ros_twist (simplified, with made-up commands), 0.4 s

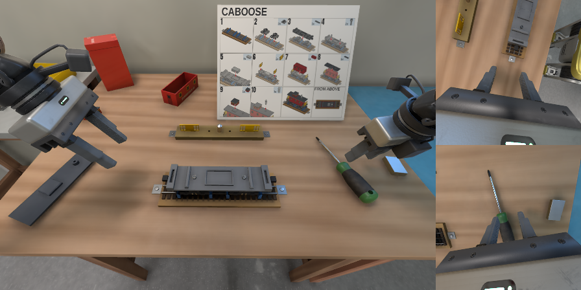R 384 -327 59, 23 3 -97, 16 -99 1, 40. L 344 194 127, 1 -44 -90, -100 -2 0, 51. Base. Head 0 48. Camera 119 0 387, 67 0 -74, 0 -100 0

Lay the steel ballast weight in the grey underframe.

right_twist: {linear: {x: 0.012, y: -0.204, z: -0.012}, angular: {x: 0.02, y: -0.32, z: -0.53}}
right_gripper: {position: 0.043}
left_twist: {linear: {x: 0.000, y: 0.000, z: 0.000}, angular: {x: 0.00, y: 0.00, z: 0.00}}
left_gripper: {position: 0.051}
cmd_vel: {linear: {x: 0.000, y: 0.000}, angular: {z: 0.000}}
head: {pan: 0.00, tilt: 0.00}
